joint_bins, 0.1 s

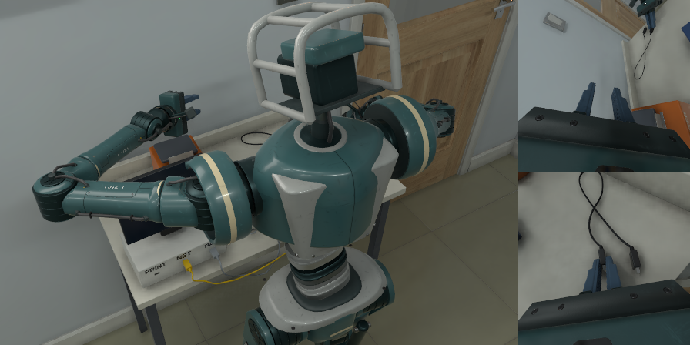R joints 44 54 -66 57 -51 49 -89, 536 -361 17, 38 61 -70, 85 -53 0, 10. L joints 83 61 -92 115 -98 12 -76, 521 99 321, 56 -77 -30, -34 12 -93, 31. Torso joints 484. Base. Camera -645 434 1182, 67 -30 -68, -42 -91 -2

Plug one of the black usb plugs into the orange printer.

130 131 127 134 126 128 133 0 127 127 129 128 124 128 132 72 128 128 128 128
